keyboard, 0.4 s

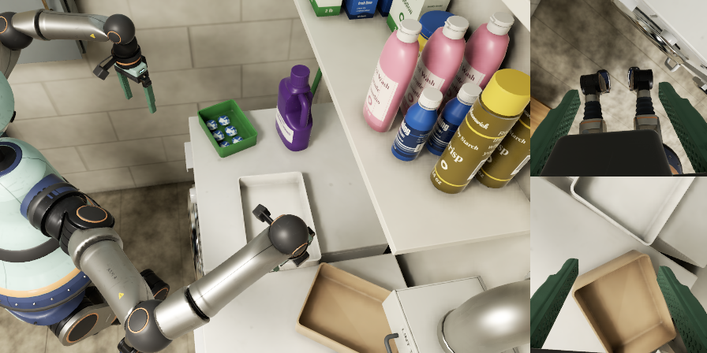R 94 849 395, 12 95 28, 78 -26 57, 80. L -312 818 831, 0 100 0, 82 0 -57, 80. Camera 1093, 3 81 58, 100 -4 0

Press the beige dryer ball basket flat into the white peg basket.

R> d27 f60 s21 i4 e25 j8
